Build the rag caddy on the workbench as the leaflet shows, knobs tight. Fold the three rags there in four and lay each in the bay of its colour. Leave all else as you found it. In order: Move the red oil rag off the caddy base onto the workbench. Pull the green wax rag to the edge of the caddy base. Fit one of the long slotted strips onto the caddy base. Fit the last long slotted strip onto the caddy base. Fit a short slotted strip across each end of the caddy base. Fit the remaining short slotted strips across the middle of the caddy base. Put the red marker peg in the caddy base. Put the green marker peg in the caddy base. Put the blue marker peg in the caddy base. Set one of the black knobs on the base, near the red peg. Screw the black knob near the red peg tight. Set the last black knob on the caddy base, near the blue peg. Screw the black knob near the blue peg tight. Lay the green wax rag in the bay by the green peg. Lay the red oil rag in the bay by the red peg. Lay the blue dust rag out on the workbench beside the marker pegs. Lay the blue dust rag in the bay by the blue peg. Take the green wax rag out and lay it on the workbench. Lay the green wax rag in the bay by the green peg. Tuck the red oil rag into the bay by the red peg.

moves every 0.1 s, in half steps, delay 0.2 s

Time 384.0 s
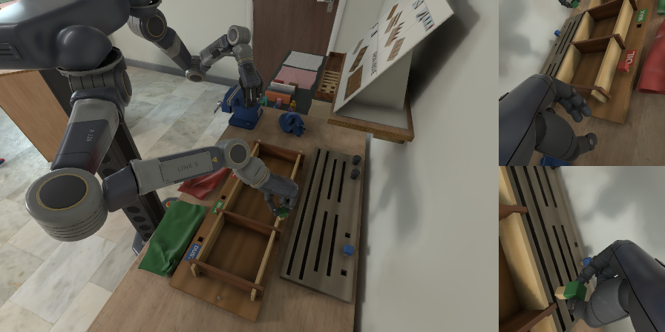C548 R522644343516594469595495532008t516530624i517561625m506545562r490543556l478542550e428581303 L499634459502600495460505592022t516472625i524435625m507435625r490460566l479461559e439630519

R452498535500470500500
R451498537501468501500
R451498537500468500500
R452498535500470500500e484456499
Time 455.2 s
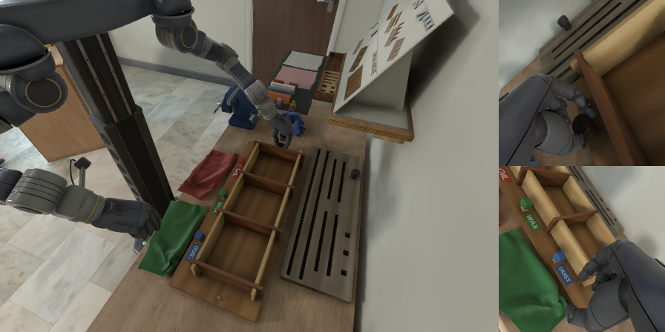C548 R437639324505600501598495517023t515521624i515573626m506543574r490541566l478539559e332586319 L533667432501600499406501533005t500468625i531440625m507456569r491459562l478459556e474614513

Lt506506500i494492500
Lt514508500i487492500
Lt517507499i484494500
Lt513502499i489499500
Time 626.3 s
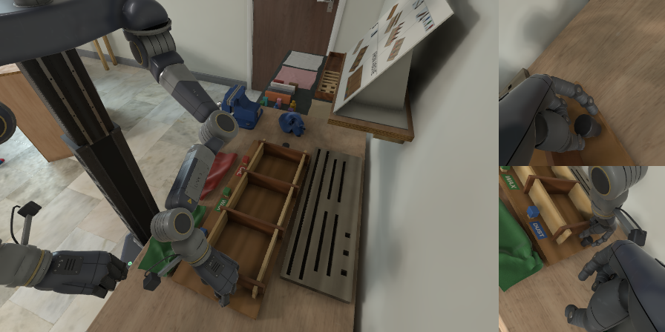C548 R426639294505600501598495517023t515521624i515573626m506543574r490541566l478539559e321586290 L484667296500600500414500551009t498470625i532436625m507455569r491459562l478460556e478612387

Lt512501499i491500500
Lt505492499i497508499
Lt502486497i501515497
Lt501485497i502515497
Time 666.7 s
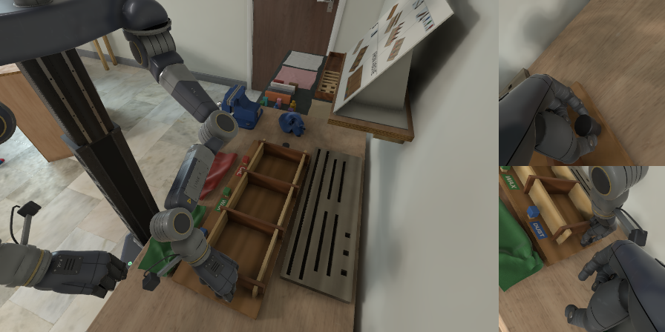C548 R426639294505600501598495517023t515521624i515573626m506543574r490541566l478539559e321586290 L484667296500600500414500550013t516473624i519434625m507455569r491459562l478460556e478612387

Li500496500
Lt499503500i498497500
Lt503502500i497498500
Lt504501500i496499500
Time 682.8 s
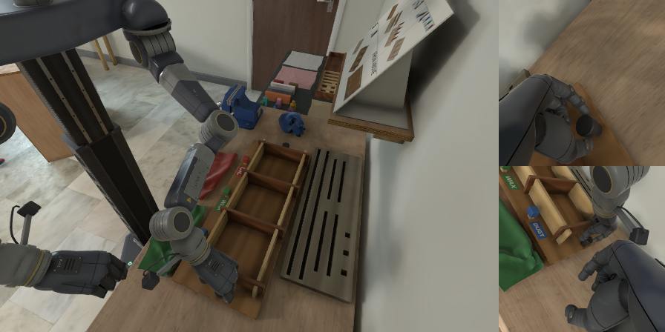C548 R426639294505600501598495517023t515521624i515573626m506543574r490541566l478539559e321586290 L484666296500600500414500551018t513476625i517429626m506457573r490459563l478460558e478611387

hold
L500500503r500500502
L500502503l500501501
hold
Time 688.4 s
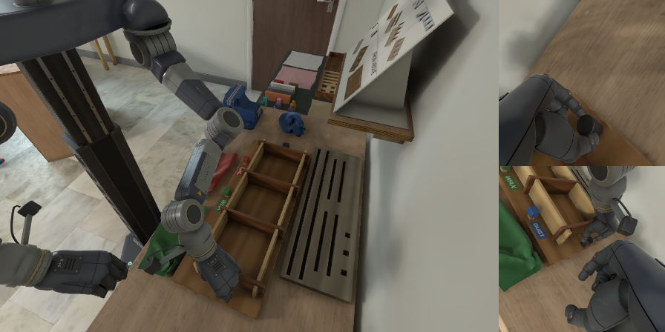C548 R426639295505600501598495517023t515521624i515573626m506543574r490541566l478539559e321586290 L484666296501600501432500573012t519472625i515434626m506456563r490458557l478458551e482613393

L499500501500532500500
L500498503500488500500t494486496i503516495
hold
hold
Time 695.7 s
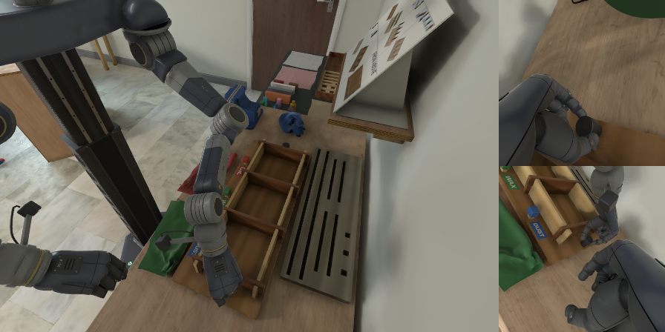C548 R426639294505600501598495517023t515521624i515573626m506543574r490541566l478539559e321586290 L484666296500600501464499593015t518474625i515434626m507455563r490457556l478459551e485613399

Lt499502500i500497500
hold
Lm500500501r500500501l500500501
Lt498500500m500501505r500503503l500500503
Lm500500506r500503504l500501503
Lt498500500m499500506r500501506l501502505
Lm499499504r500500505l501501503
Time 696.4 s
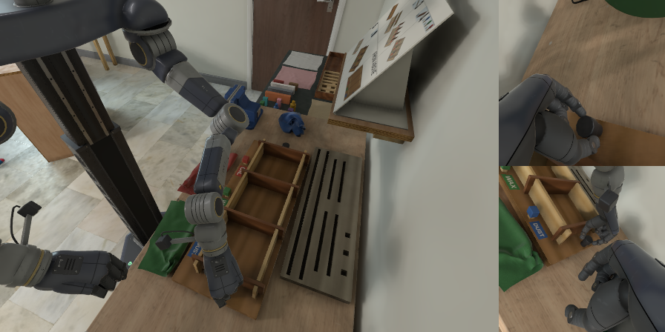C548 R426639294505600501598495517023t515521624i515573626m506543574r490541566l478539559e321586290 L484666296500600501464499593018t517476625i515431626m507456566r490459558l478459553e485613399

Lm500500502r500501503l500500503
Lm500500502r500500502l500500502
L499500504500486500500m500500502r500500502
L499500504500462500500l501500501
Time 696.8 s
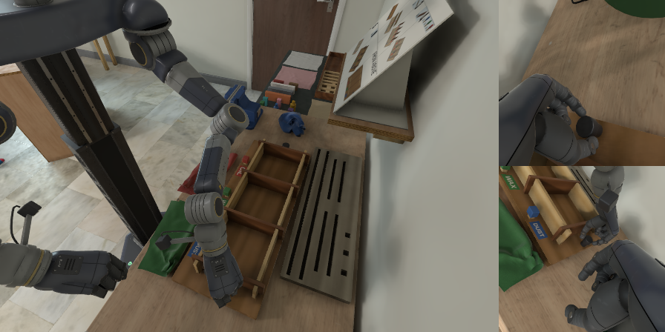C548 R426639294505600501598495517023t515521624i515573626m506543574r490541566l478539559e321586290 L484666296500600501464499593018t515476625i515430626m506455571r490460564l478460557e485613399

L497498503500446500500m500500502r500500501l501500501
L499498501499442499500r500500501
L500498503499442499500m500501501
L500498503500440500500m500501501
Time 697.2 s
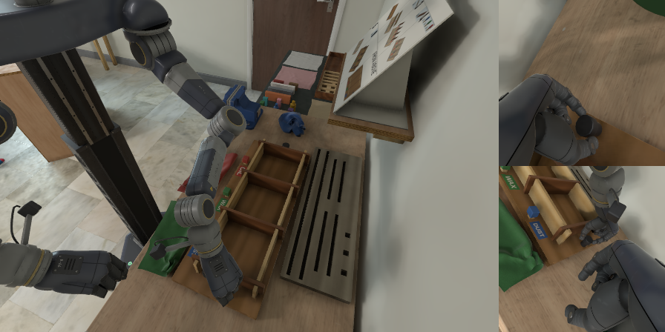C548 R426639294505600501598495517023t515521624i515573626m506543574r490541566l478539559e321586290 L484666296500600501438499579018t515476625i515430626m506456573r490460566l479460559e481615394

L500498503500454500500
L500498503500478500500
hold
hold
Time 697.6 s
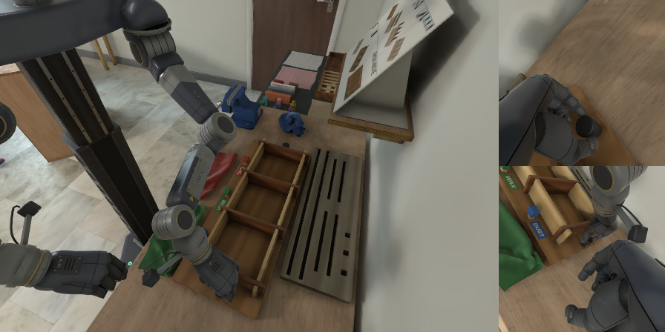C548 R426639294505600501598495517023t515521624i515573626m506543574r490541566l478539559e321586290 L484666296499600500414499551018t515476625i515430626m506457574r490460566l479460559e476614388

hold
hold
hold
hold
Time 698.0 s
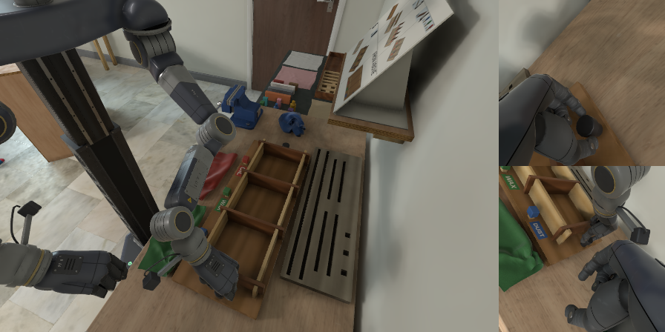C548 R426639294505600501598495517023t515521624i515573626m506543574r490541566l478539559e321586290 L484666296499600501414499550018t515476625i515430626m506457574r490460566l479460559e476614388

Lt499494500i500506500
hold
Lt500494500i501507500
Lt501493498i501508498
L499500504t502481494i503519493m500500497r500500497l500500498
Lt503471489i505529488
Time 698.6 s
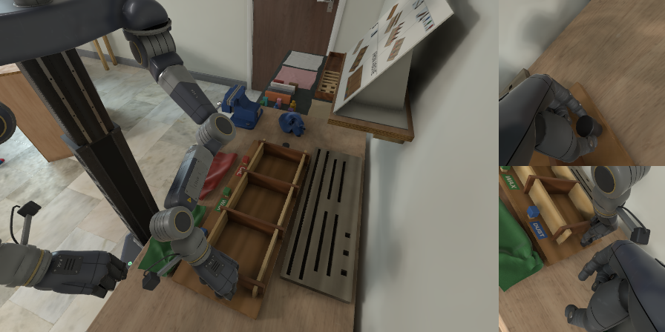C548 R426639294505600501598495517023t515521624i515573626m506543574r490541566l478539559e321586290 L484666296499600501414499550013t515473625i515434626m506457574r490460566l479460559e476614388

Lt503469488i505531487m500500497r500500497l501500497
Lt503469488i506531487m500500497r500500497
Lm500500497r500500497l501500498
L500498503m500500497r500500497l500500498
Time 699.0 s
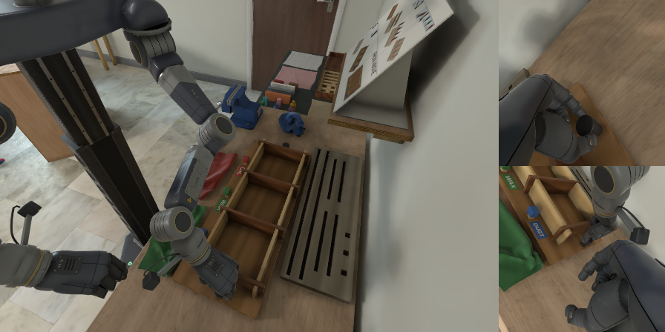C548 R426639294505600501598495517023t515521624i515573626m506543574r490541566l478539559e321586290 L484666296500600501414499550011t516472624i516434626m506456570r490460562l479460556e476614388

Lm500500497r500500497l500500498
hold
Lm500500497r500499498l500499498
hold
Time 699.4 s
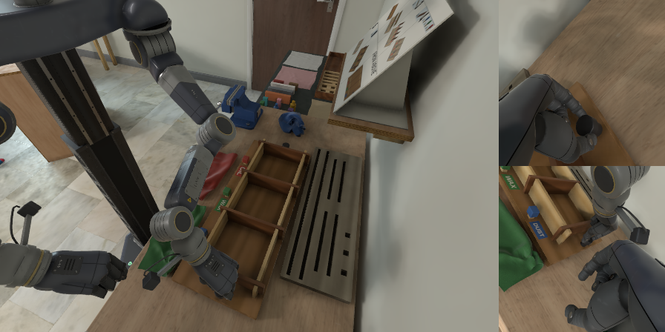C548 R426639294505600501598495517023t515521624i515573626m506543574r490541566l478539559e321586290 L484666296499600501414499550011t515472624i515435625m507456566r490460559l479460553e476614388

hold
Lm500499498r500499499l500499499
hold
hold
Lr499499499
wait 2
L500498503500504500500
L500498503500512500500
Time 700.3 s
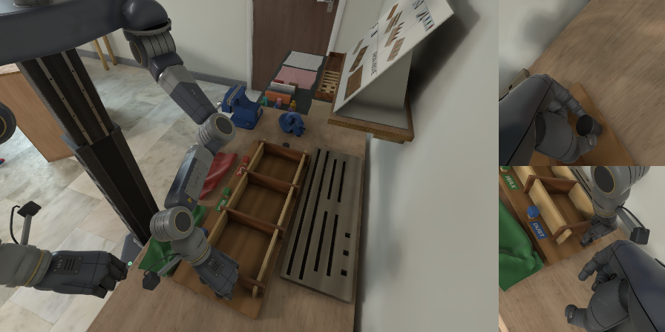C548 R426639294505600501598495517023t515521624i515573626m506543574r490541566l478539559e321586290 L484666296499600501414499550012t515472624i515435625m507455563r490458556l478458551e476614388

L499498504499518499500
L499498504499520499500
L500498503500520500500
L499498501500520500500
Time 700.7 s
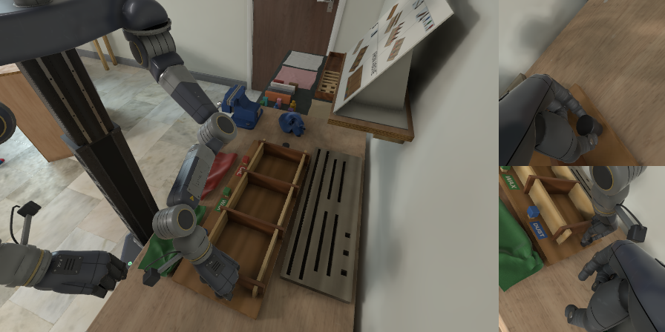C548 R426639294505600501598495517023t515521624i515573626m506543574r490541566l478539559e321586290 L484666296500600500419500558011t517472624i515435626m507455563r490458556l478458551e478615390

L499498501500520500500
L499498501500520500500t497469488r500499499l500500499
L499498501500520500500
L499498501499520501500
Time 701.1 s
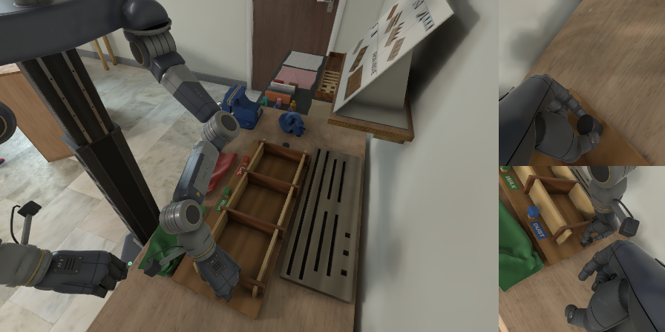C548 R426639294505600501598495517023t515521624i515573626m506543574r490541566l478539559e321586290 L484666296500600501428499570011t520472624i515435625m507455563r490458556l478458551e480616393

L499498501499520501500
L497498503500520500500
L497498503500520500500t494470488i506532486
L499498501500520500500
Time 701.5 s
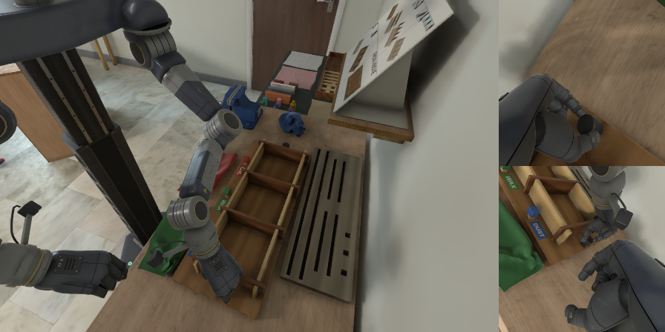C548 R426639295505600501598495517023t515521624i515573626m506543574r490541566l478539559e321586290 L484666296500600501439499579011t521471624i515434626m507455563r490457556l478458551e481616396

L499498501499520501500
L497498503497516500500t492470488
hold
L499498501500504500500
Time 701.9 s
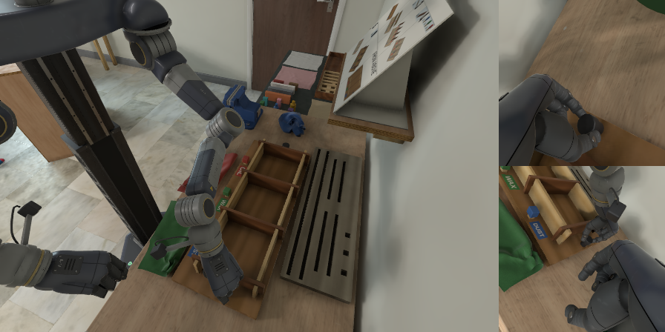C548 R426639294505600501598495517023t515521624i515573626m506543574r490541566l478539559e321586290 L484666296500600501450499587011t522471624i515434626m507455563r490457556l478458551e482616398

Lt491470488
hold
L500498503500500500500t495485496i503518495
Lt501500500i500501500
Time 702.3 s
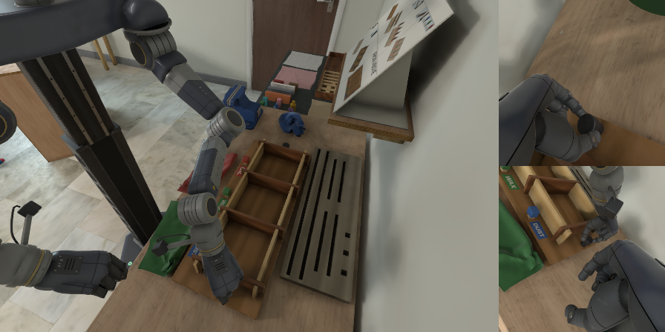C548 R426639294505600501598495517023t515521624i515573626m506543574r490541566l478539559e321586290 L484666296500600501452500587011t521471624i515434626m507455563r490457556l478458551e482616398

Lt500501500i500499500
Lt499502500i500498500
Lt499503500i500497500
Li500497500
Lt499503500m500500501
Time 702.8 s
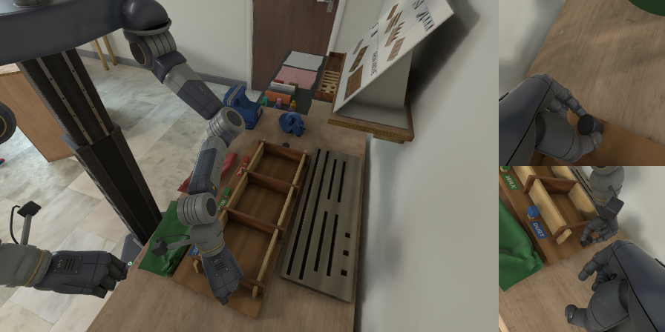C548 R426639294505600501598495517023t515521624i515573626m506543574r490541566l478539559e321586290 L484666296500600501451499587015t522474625i515432626m507455563r490457556l478458551e482616398

Lt497501500i501500500m500501505r500501502l500501501
Lt495500500m500500506r500502506l501502505
Lm500500506r500501505l501501504
Lt497500500m500500506l501501506
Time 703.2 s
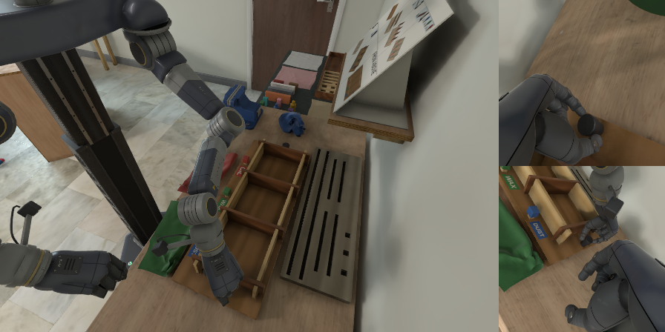C548 R426639294505600501598495517023t515521624i515573626m506543574r490541566l478539559e321586290 L484666296500600501452499587018t520476625i515430626m507456566r490458557l478459551e483616398

Lm500500502r500502503
Lm500500502r500502504l500501504
Lt499500500m500500502l500500502
hold
